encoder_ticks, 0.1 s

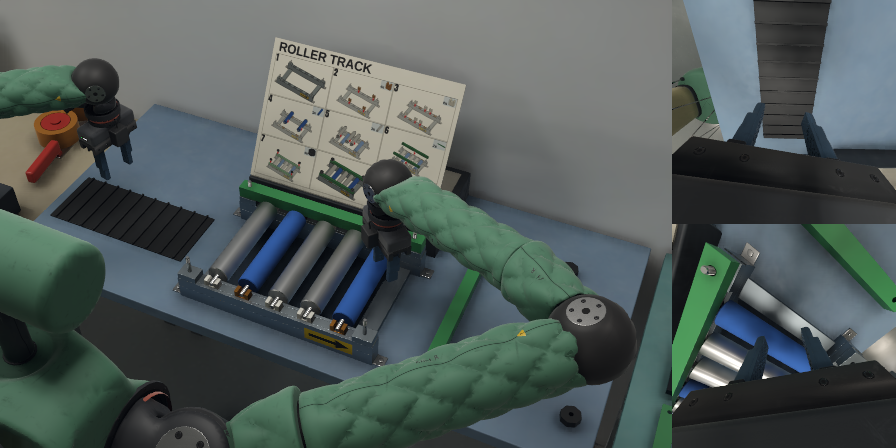R joints 115 54 -117 118 -81 77 -80, 679 -260 107, 1 0 -100, -65 -76 -1, 46. L joints 104 65 -97 119 -82 92 -47, 657 339 160, 0 0 -100, 98 -19 0, 51. Torso joints 590. Base. Camera -390 -682 1322, 65 32 -69, 43 -90 -1
3358,2668,715,3396,1123,2926,1137,46,3230,2792,949,3406,1111,3094,1509,51,590,0,0,2048

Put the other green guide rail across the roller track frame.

3358,2719,713,3421,1108,2944,1015,46,3230,2792,949,3406,1110,3094,1509,51,590,0,0,2048
